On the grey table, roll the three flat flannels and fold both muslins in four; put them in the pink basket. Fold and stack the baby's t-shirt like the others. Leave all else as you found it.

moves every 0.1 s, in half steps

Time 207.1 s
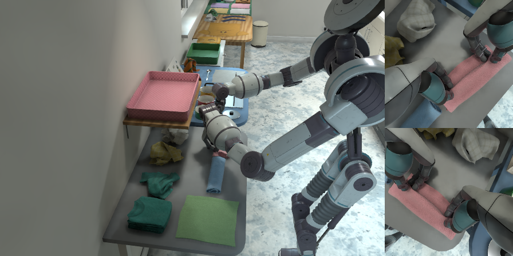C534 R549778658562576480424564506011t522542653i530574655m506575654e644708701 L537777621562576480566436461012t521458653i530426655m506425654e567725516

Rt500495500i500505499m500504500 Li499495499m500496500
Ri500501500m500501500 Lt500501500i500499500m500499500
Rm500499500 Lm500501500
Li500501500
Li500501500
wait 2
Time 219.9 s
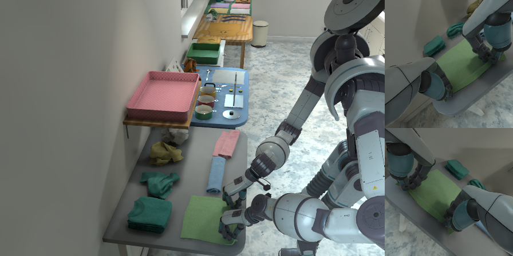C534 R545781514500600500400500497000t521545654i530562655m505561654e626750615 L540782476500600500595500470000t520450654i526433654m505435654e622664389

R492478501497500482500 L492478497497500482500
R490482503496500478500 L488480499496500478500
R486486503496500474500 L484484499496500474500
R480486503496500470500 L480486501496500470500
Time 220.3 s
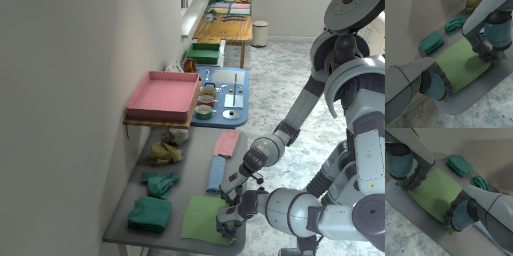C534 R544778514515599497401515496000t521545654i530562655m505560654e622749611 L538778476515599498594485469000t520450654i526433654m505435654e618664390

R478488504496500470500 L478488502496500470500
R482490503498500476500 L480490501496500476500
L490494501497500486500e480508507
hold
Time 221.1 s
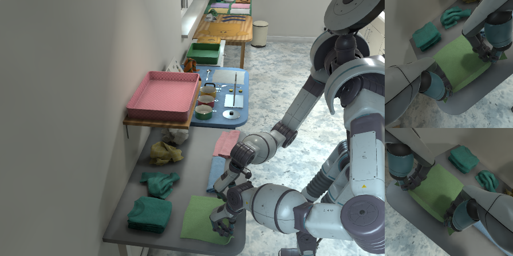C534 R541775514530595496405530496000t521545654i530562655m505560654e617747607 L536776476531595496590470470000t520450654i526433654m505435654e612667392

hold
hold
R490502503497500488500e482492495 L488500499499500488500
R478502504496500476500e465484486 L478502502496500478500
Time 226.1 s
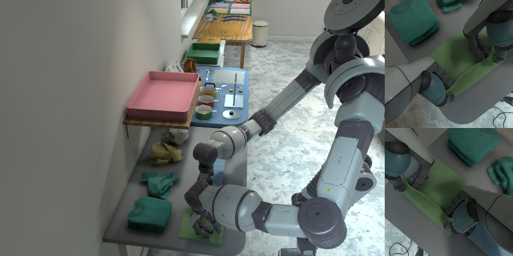C534 R526778517563577491422562493018t521538654i530577655m506577654e589731610 L520778478563577491573438473018t521461653i530423655m505422655e592686408

R482496503503500518500 L484498503503500518500m500497500
R484496501503500518500 L484496501503500520500
R486494501501500520500 L486494503503500520500m501500500
R488494501504500522500 L486494503504500522500m500502500
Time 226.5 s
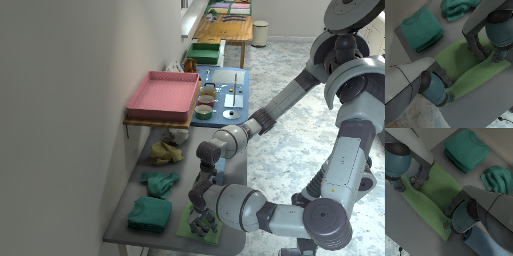C534 R522778517552585493415552494018t521538654i530577655m506577654e589731612 L516778479552585493581448471020t521461653i530423655m506419655e595684406

R490494503504500522500 L490494501504500522500m500503499
R494492500504500524500 L496492500504500524500
R500488500502500524500 L500486498504500524500
R506484498502500524500 L504486500504500526500m500501500
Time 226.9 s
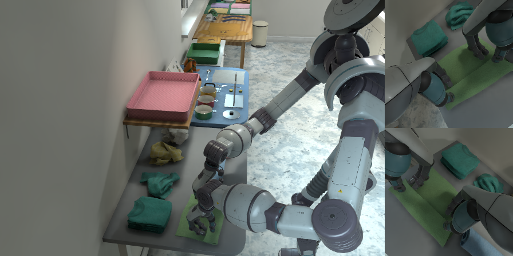C534 R520776518537593495407537495018t521538654i530577655m506577654e590732615 L514777479538592495588462470018t521461653i530423655m506422654e600681402

R506486500504500522500 L504486500504500524500
R504492500503500516500 L504492500503500514500
L502498500500500506500
hold
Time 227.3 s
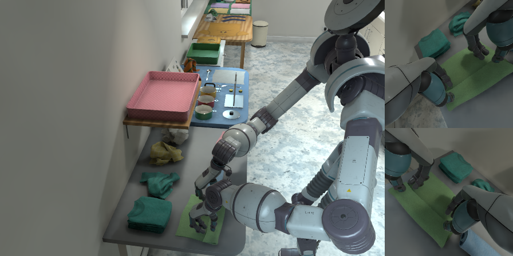C534 R520774518527596496404526496018t521538654i530577655m506577654e592733618 L515775479527596496592473470018t521461653i530423655m506423654e604678399

L500502500
hold
hold
hold
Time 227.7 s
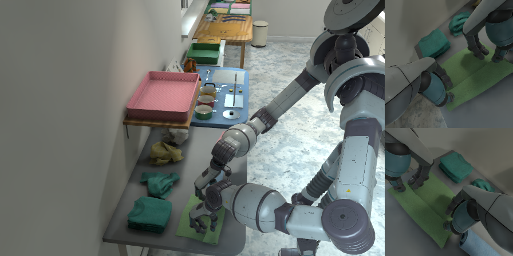C534 R520774518527596496404527496018t521538654i530577655m506577654e592733618 L515775479527596496592473470018t521461653i530423655m506423654e604678399

L500498500
hold
hold
R502500500
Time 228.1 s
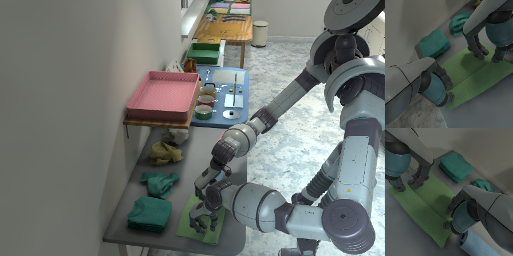C534 R520774518527596496404527496018t521538654i530577655m506577654e592733618 L514774479527596496592473470018t521461653i530423655m506423654e604678399

hold
R502504502500502504500 L500504502500504504500
R502512506503508512500e511506513 L496512506503508512500
R507520510503512520500 L497518508503512520500
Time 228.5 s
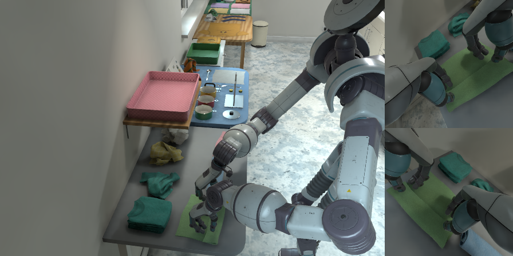C534 R520775518524597496403524498018t521538654i530577655m506577654e593733619 L514776479524597496592476467018t521461653i530423655m506423654e605678398

R507522510504512522500 L497520510504512522500
R506520506503508520500 L499520508503510520500
R504518502503504514500 L498518504503504514500
R502516500503502510500 L500516500503502510500
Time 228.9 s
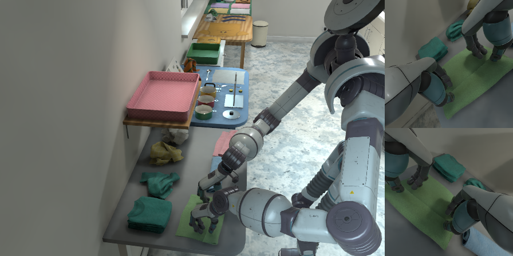C534 R521779519511599497401511505018t521538654i530577655m506577654e598736621 L513779481511599497592489461018t521461653i530423655m506423654e608679398

R500516500503500508500 L500516500503500508500
R502512500 L502514500502500506500
hold
hold
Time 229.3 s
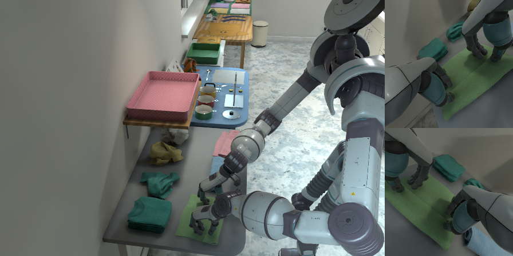C534 R521781519507600498400507505018t521538653i530577655m506577654e599737621 L513782481507600499592493461018t521461653i530423655m506423654e609680398

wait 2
R500502500
Li500499499
R498504500
Rt500500499
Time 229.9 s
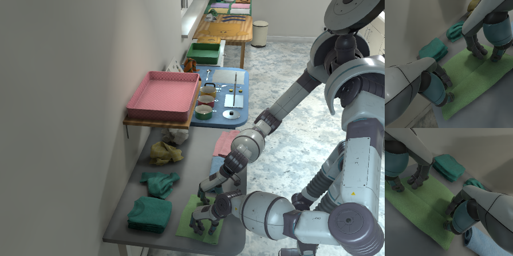C534 R521782519507600498400507505018t521539653i530577655m506577654e599737621 L513782481507600499592493461018t521461653i530423654m506423654e609680398

Lt500501500
hold
Rt500501500 Li500500501
Rt500499500 Lt500504500i500498501m501497500
Rt500494501i500506501m500506501 Lt500508500i500493500m501492500
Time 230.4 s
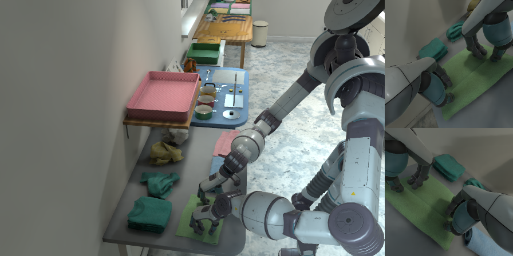C534 R521782519507600498400507505019t521538653i530577655m506577654e599737621 L513782481507600499592493461021t521463653i530422655m506421654e609680398

Rt500485501i500516501m500516501 Lt500512500i500488500m501488500
Rt500479500i500522500m500516500 Lt500516500i500484500m500485500
Rt500481500i500520500m500519500 Lt501518500i500483500m500483500
Rt500486499i500515499m500516499 Lt501516500i500484500m500484500
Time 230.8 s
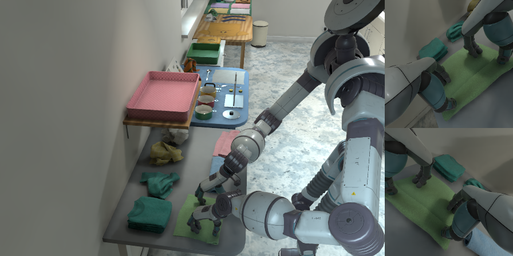C534 R521782519507600498400507505060t521517653i530598655m506597654e599737621 L513782481507600499592493461057t522481653i530404654m507403654e609680398

Rt500492499i500511499m500513499 Lt500511500i500489500m500489500
R500504500500502500500t500499500 Lt500504500m499494500
Rt500502501 Lt500488500i500503500m499500500
Rt500505501i500501501m500504501 Lt501474498i500514500m500507500
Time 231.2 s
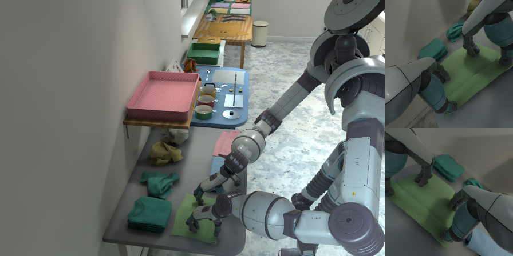C534 R521782519506600498400506505071t521514653i530606654m506606653e599737621 L513782481506600499592494461062t522481653i530399654m506397654e609680398

Rt501511500i500494501m500498501 Lt502465494i500521498m500512499
Rt501518498i500487500m500494500 Lt502471493i500520497m500512499
Rt501524496i500482499m500491500 Lt501485496m500510499
Rt501517497m500491500 Lt499500501i500503500m500506500
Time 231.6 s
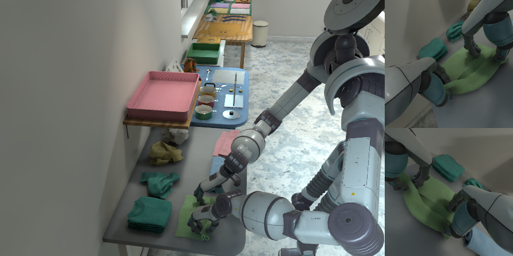C534 R521782519506600498400506506039t522536651i530591654m506599654e599737621 L513782481507600499592493461013t524450647i530420652m506412653e609680398

Rt500506499m500492500 Lt498507504i500499502m500503501
Rt500498501m500494500 Lt499509503i500497501
Rt499496502 Lt499506503i500498501m500501501
Rt499496501 Lt499504502
